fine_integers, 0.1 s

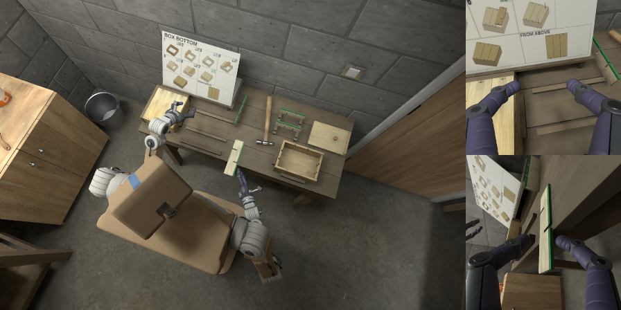R 331 -131 32, 80 56 -22, 0 -36 -93, 32, tips 0 -25 146, 0 24 147. L 519 224 202, 81 -11 -57, -14 -99 0, 59, tips 0 38 146, 0 -38 146. Base. Camera -4 -227 1385, 29 12 -95, 35 -94 -1
33070,-13053,3172,-17758,6191,-8897,3219,0,-2487,14580,0,2391,14651,51890,22398,20173,27218,-1881,14207,5938,0,3833,14575,0,-3764,14639,0,0,0

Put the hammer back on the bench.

31776,-12974,2158,-16340,6703,-8190,3205,0,-2480,14581,0,2385,14657,51855,22459,20175,27220,-1888,14212,5976,0,3816,14577,0,-3755,14646,1,7,0
